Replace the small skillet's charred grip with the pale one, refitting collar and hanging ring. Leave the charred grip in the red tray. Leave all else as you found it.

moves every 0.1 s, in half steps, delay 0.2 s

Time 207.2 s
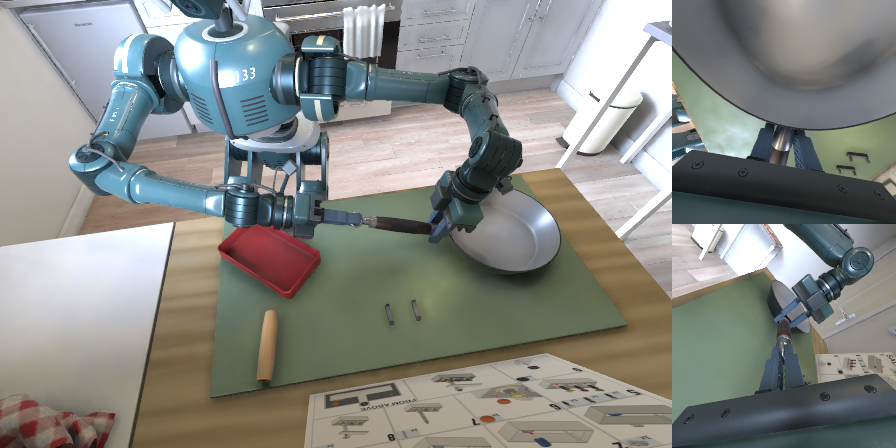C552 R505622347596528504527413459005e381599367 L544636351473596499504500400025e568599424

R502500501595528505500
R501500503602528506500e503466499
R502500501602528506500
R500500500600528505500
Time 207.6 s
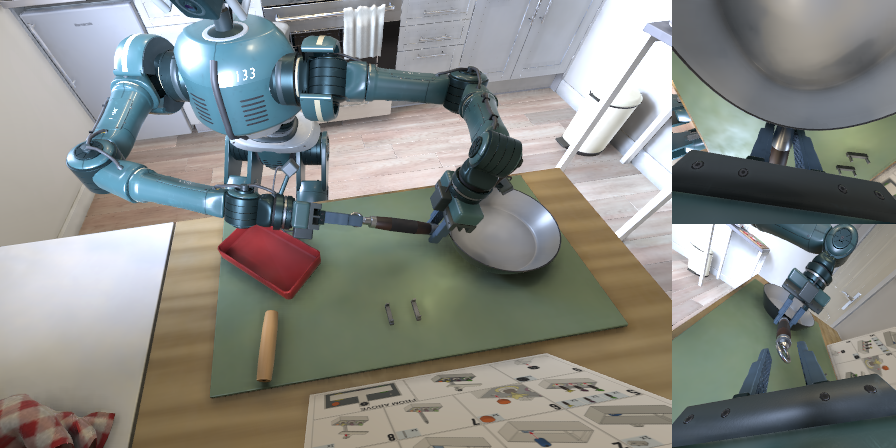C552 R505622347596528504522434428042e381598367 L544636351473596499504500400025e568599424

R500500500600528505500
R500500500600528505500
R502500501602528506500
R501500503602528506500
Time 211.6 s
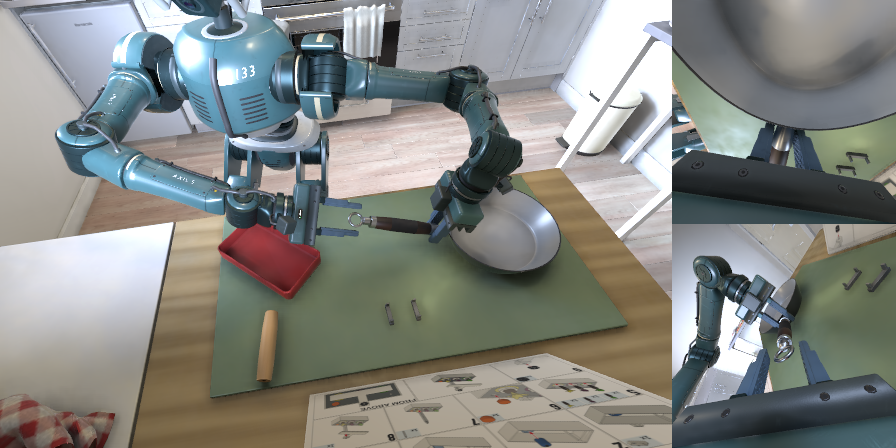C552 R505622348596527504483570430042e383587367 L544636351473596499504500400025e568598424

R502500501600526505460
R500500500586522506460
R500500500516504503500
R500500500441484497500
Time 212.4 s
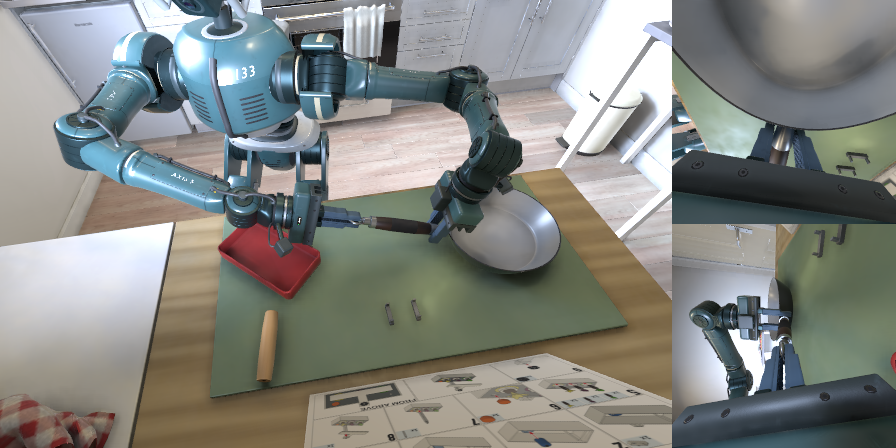C552 R505621347596528505476588459005e384583368 L544636351473596499504500400025e568598424

R498498499399472492500
R498498499399472492500
R498498499400472490500
R498498499400472490500
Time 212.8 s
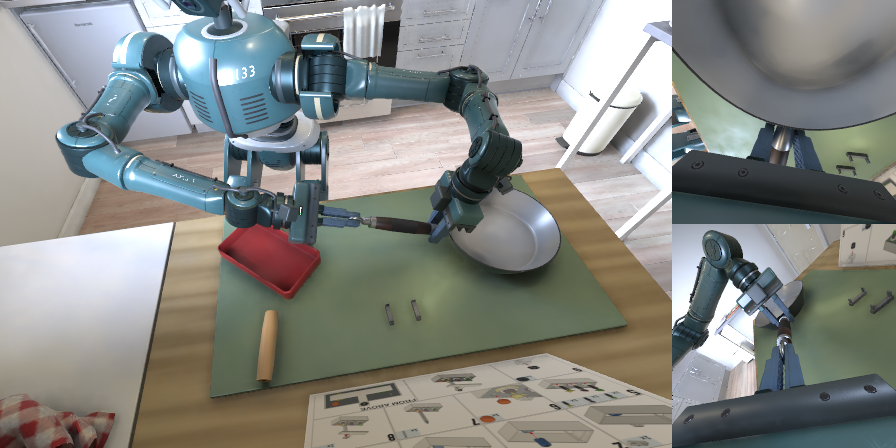C552 R505622347596529504494535406005e383587367 L544636351473596499504500400025e568598424

R498496499400472490500
R498496499400470490500e491530501
R498496499402470491500
R497498501402470491500
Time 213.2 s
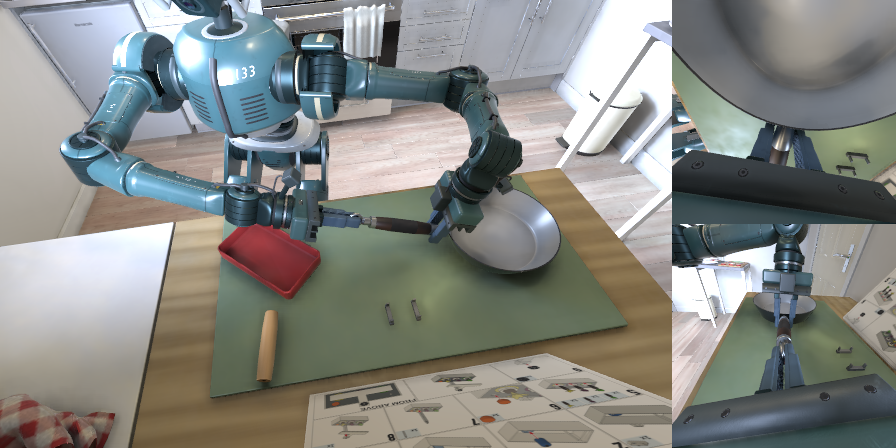C552 R505622347596529503513470405005e382593367 L544636351473596499504500400025e568598424

R497498501400470490500
R497498501408470492500
R497498501443480496500
R497498503479492498500
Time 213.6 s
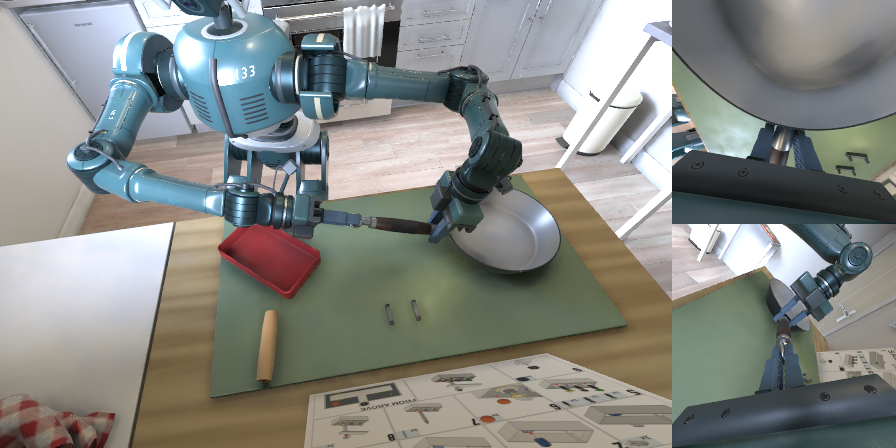C552 R505622347596528503527414456005e381598367 L544636351473596499505500400025e568598424

hold
hold
R500500500500500500500
hold
hold
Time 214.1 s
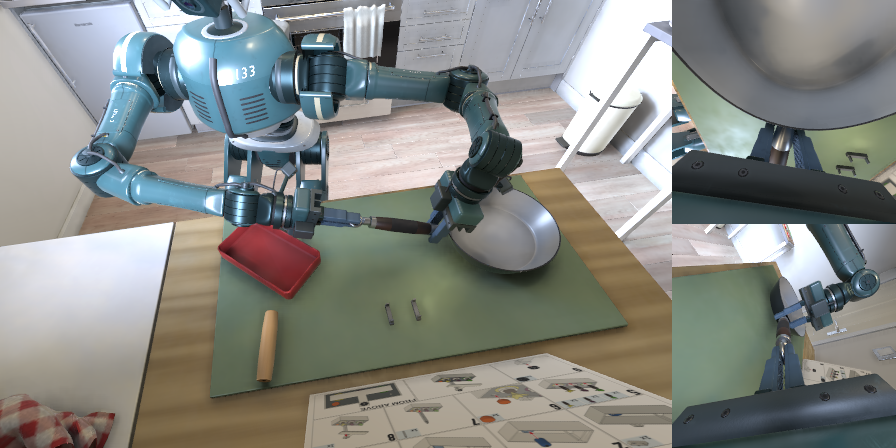C552 R505622347596528503528406483005e381601368 L544636351473596499505500400025e568598424

hold
R499500502546510500537
R497500503588522502500
R497500503602526506500
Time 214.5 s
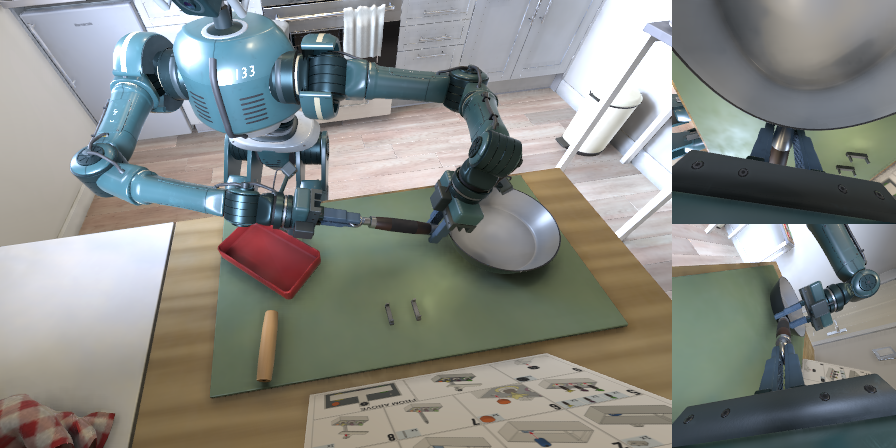C552 R505621347596528503528406479006e381601368 L544636351473596499505500400025e568598424

R501498503602528506500
R502500501602528506500
R502500501600528505500
R500500500600528505500
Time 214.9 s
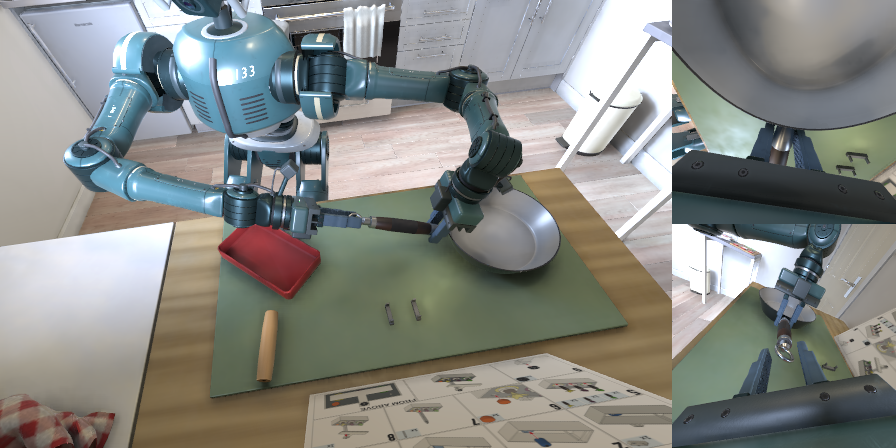C552 R504621348596528504518449416042e381597367 L544636351473596499505500400025e568598424

R499500502600528505500
R500500500601528508500e506468502
R502500501601528508500
R500500500600528505500
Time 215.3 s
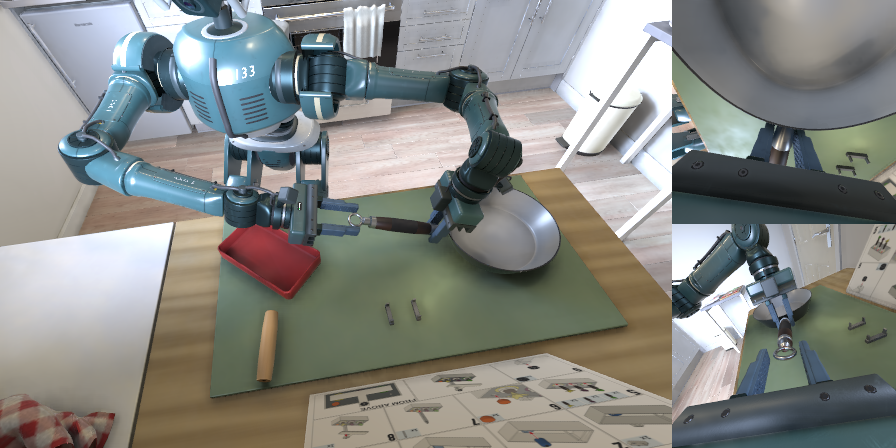C552 R504621348596527504498521402042e381592367 L544636351473596499504500400025e568598424

R500500500600528505500
R500500500600528505500e507472503
R502500501600528505460
R502500501602528506460
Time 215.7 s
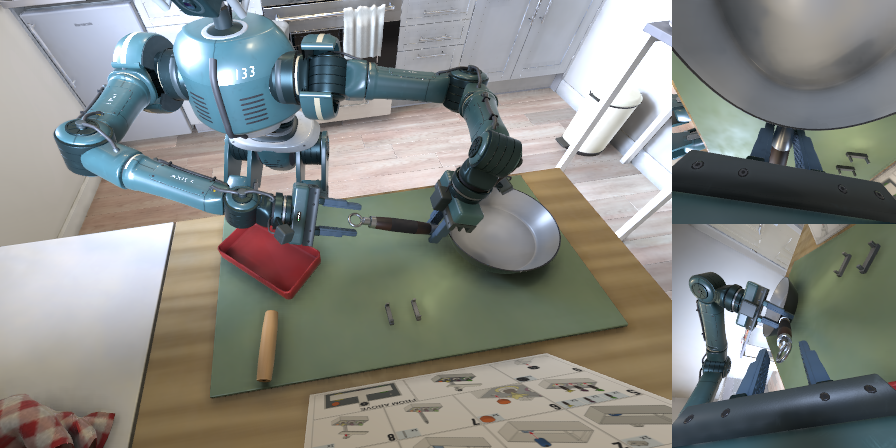C552 R504621347596528504479581446042e383586367 L544636351473596499504500400025e568598424

R500500500586524506462
R500500500517504501500
R500500500441482497500
R498500499405474495500
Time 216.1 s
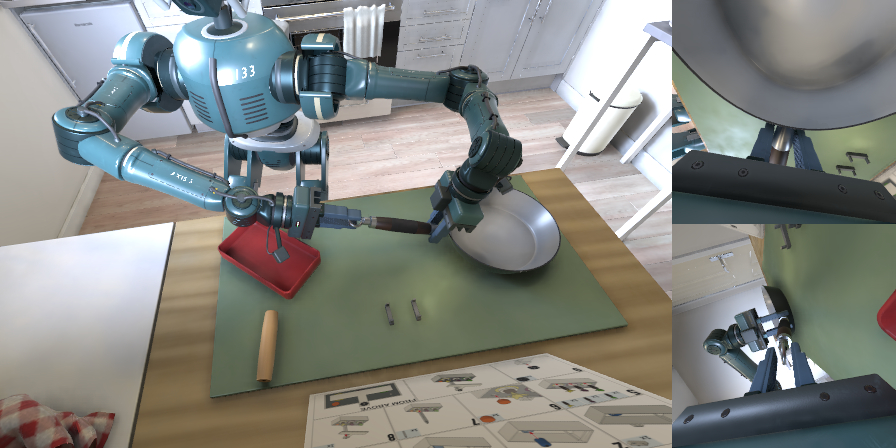C552 R504621348596528504472596509016e385581368 L544636351473596499504500400025e568598424

R498500499398472494500
R499500497399472492500
R499498497399472492500
R498498499401472493500
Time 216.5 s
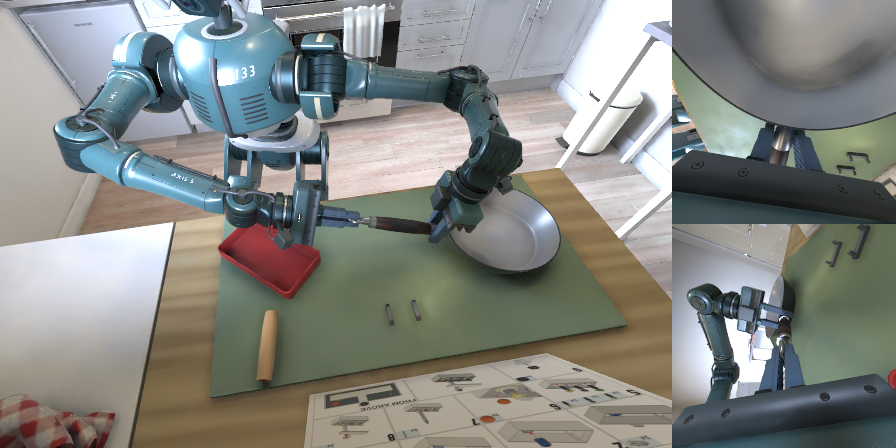C552 R504622348596528505480579442005e384585368 L544636351473596499504500400025e568598424

R498498499399472492500
R500496500400472490500e492524499
R500496500400472490500
R499496502400472490500
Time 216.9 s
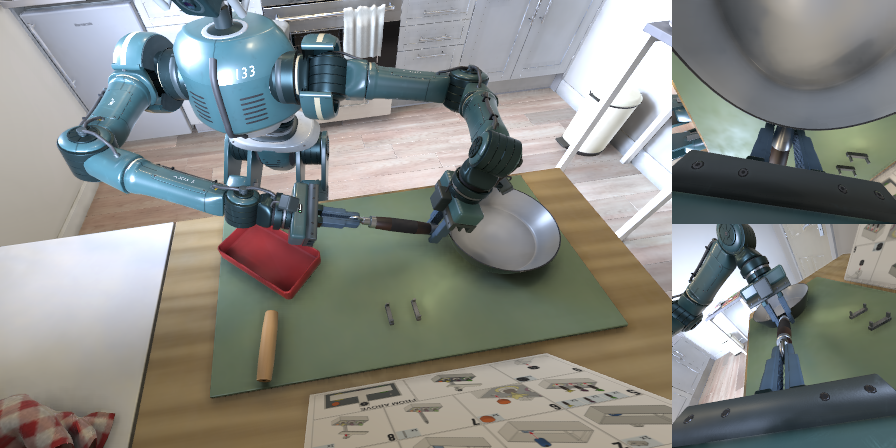C552 R504622347596529504500517401005e382590367 L544636351473596499504500400025e568598424

R499496502400472490500
R497496501402470491500
R497496501402470491500
R497496501402470491500
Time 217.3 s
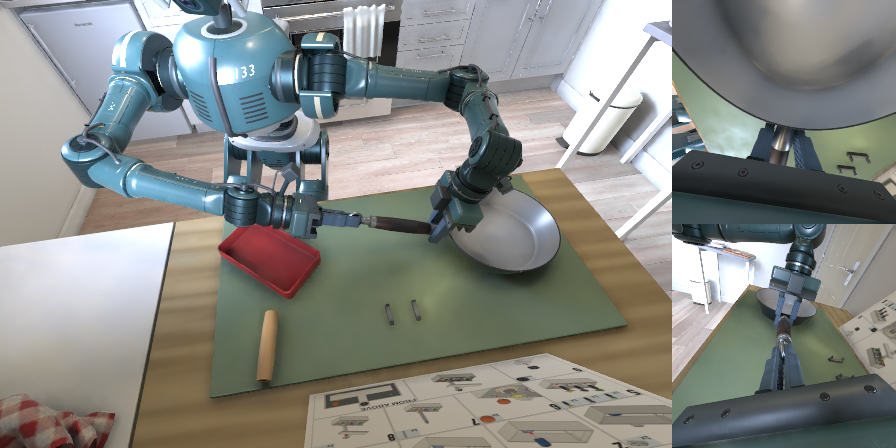C552 R504622347596529503519445419005e381594367 L544636351473596499504500400025e568598424

R497496501414472492537
R497498503484492497500e500510500
R498500504560514501500
R501502503596526503500
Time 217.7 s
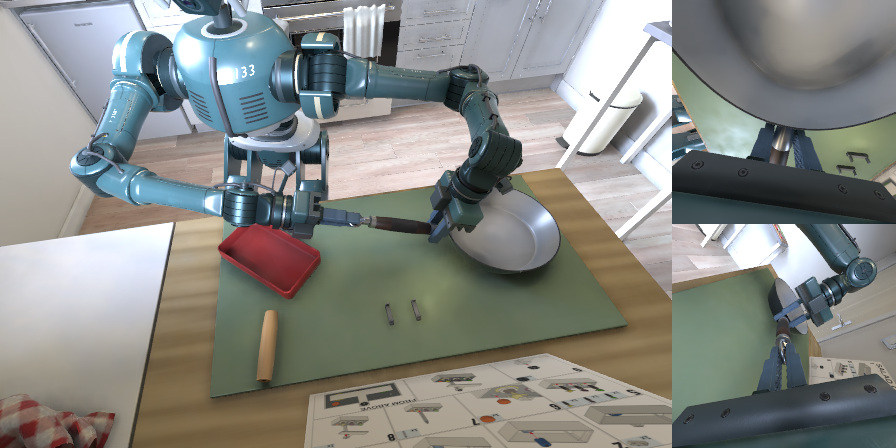C552 R504621347596528504528408472013e380601368 L544636351473596499504500400025e568598424

R502502501602528506500
R502500501602528506500
R500500500602528506500
R500502500600528505500
